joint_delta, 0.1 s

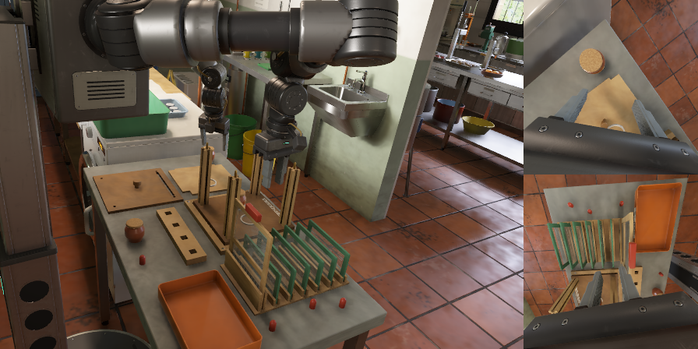R joints 104 45 -122 132 -67 -7 78, 391 -296 307, 0 0 -100, -100 -9 0, 30. L joints 77 27 -122 67 -48 -8 -11, 599 336 110, 16 11 -98, 56 -83 0, 80. Torso joints 927. Base. Camera -183 -975 762, 56 70 -45, 81 -57 12

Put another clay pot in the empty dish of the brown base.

R498500499498501498498500 L474529503425541520417500 T501 B500500500
